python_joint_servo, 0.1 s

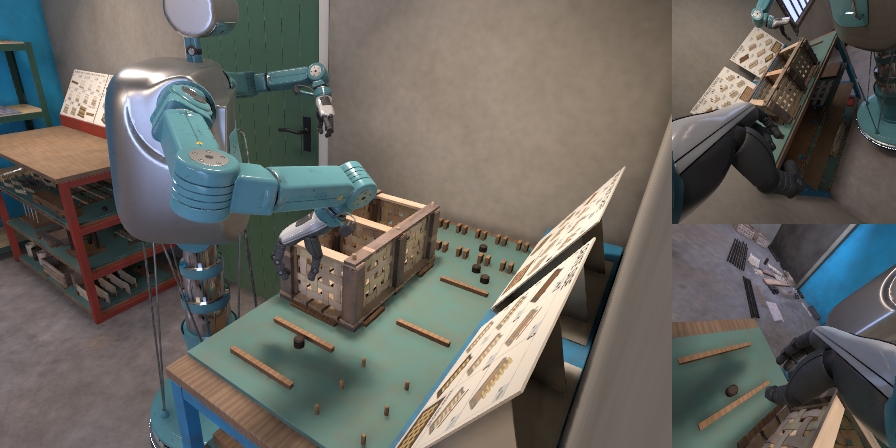R joints 59 78 -69 110 107 -105 -131, 270 -392 183, 0 1 -100, -96 28 1, 37, tips 15 21 125, 24 73 125, 6 73 125. L joints 50 77 -39 104 113 -78 -55, 401 351 280, 0 0 -100, -24 97 0, 25, tips 17 -19 107, 17 -75 107, 6 -43 74. Torso joints 374. Base. Camera 239 -1161 655, 12 90 -43, 99 -13 2
right.servo_j([1.034, 1.354, -1.197, 1.919, 1.863, -1.832, -2.278])
right.gripper.move(0.037)
right.move_thumb(0.015, 0.021, 0.125)
right.move_index(0.024, 0.073, 0.125)
right.move_middle(0.006, 0.073, 0.125)
left.servo_j([0.879, 1.345, -0.673, 1.807, 1.971, -1.362, -0.964])
left.gripper.move(0.025)
left.move_thumb(0.017, -0.019, 0.107)
left.move_index(0.017, -0.075, 0.107)
left.move_middle(0.006, -0.043, 0.074)
torso.move(0.374)
base.move(0.000, 0.000, 0.000)

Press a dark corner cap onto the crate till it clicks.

right.servo_j([0.946, 1.347, -1.241, 1.847, 1.767, -1.748, -2.400])
right.gripper.move(0.038)
right.move_index(0.024, 0.074, 0.125)
right.move_middle(0.006, 0.074, 0.125)
left.servo_j([0.880, 1.344, -0.674, 1.806, 1.970, -1.364, -0.964])
left.move_middle(0.006, -0.043, 0.073)
